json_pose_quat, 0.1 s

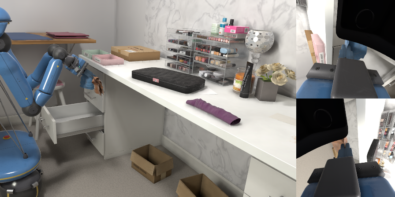R 541 -213 733, 80 0 -60, 60 -1 80, 3. L 541 -90 731, 80 -1 -60, -60 0 -80, 3. Base. Camera 1 -1637 1126, 52 79 -32, 85 -53 6
{"right": {"position": [0.541, -0.213, 0.733], "rotation": [0.318, 0.635, 0.629, 0.317], "gripper": 0.003}, "left": {"position": [0.541, -0.090, 0.731], "rotation": [0.312, -0.630, 0.636, -0.317], "gripper": 0.003}, "base": [0.000, 0.000, 0.000]}

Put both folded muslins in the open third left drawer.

{"right": {"position": [0.540, -0.202, 0.721], "rotation": [0.306, 0.641, 0.635, 0.305], "gripper": 0.004}, "left": {"position": [0.540, -0.079, 0.719], "rotation": [0.301, -0.636, 0.642, -0.306], "gripper": 0.004}}
